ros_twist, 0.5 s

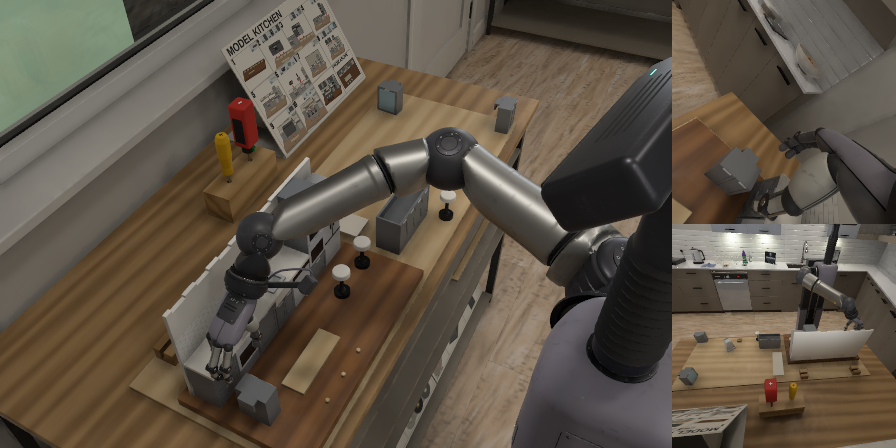R 535 46 162, 0 0 -100, 10 100 0, 60, tips 12 3 105, 20 76 106, 5 76 105, -9 34 56. Base. Camera 104 464 993, 37 -62 -69, -88 -48 -4

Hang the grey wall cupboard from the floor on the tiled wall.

twist: {linear: {x: -0.008, y: 0.012, z: -0.018}, angular: {x: -0.01, y: 0.00, z: 0.09}}
gripper: {position: 0.060}
thumb: {thumb_x: 0.000, thumb_y: 0.000, thumb_z: 0.000}
index: {index_x: 0.000, index_y: 0.000, index_z: 0.000}
middle: {middle_x: 0.000, middle_y: 0.000, middle_z: 0.000}
ring: {ring_x: 0.000, ring_y: 0.000, ring_z: 0.000}
cmd_vel: {linear: {x: 0.000, y: 0.000}, angular: {z: 0.000}}
